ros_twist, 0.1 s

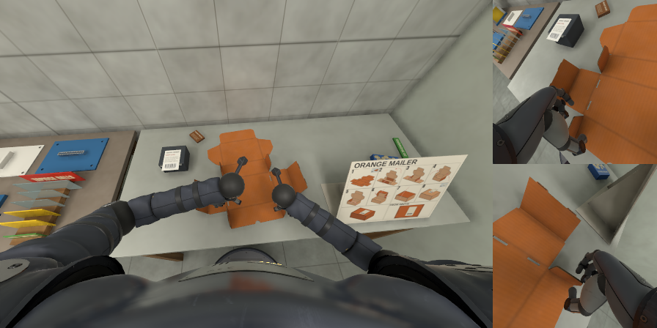R 344 -158 45, -5 27 -96, 19 -94 -28, 18, tips 17 24 106, 17 70 108, 6 43 74, -10 40 66, -22 39 60. L 363 66 108, -7 -31 -95, -37 -88 31, 43, tips 14 -7 119, 15 -87 121, 6 -44 74, -10 -40 66, -21 -39 60. Base. Head 0 58. Camera 119 0 766, 53 0 -85, 0 -100 0

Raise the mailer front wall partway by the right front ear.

right_twist: {linear: {x: 0.000, y: 0.000, z: 0.000}, angular: {x: 0.00, y: 0.00, z: 0.00}}
right_gripper: {position: 0.018}
right_thumb: {thumb_x: 0.000, thumb_y: 0.000, thumb_z: 0.000}
right_index: {index_x: 0.000, index_y: 0.000, index_z: 0.000}
right_middle: {middle_x: 0.000, middle_y: 0.000, middle_z: 0.000}
right_ring: {ring_x: 0.000, ring_y: 0.000, ring_z: 0.000}
right_little: {little_x: 0.000, little_y: 0.000, little_z: 0.000}
left_twist: {linear: {x: 0.059, y: -0.006, z: 0.011}, angular: {x: 0.05, y: -0.17, z: -0.73}}
left_gripper: {position: 0.043}
left_thumb: {thumb_x: 0.000, thumb_y: 0.000, thumb_z: 0.000}
left_index: {index_x: 0.000, index_y: 0.000, index_z: 0.000}
left_middle: {middle_x: 0.000, middle_y: 0.000, middle_z: 0.000}
left_ring: {ring_x: 0.000, ring_y: 0.000, ring_z: 0.000}
left_little: {little_x: 0.000, little_y: 0.000, little_z: 0.000}
cmd_vel: {linear: {x: 0.000, y: 0.000}, angular: {z: 0.00}}
head: {pan: 0.00, tilt: 0.00}
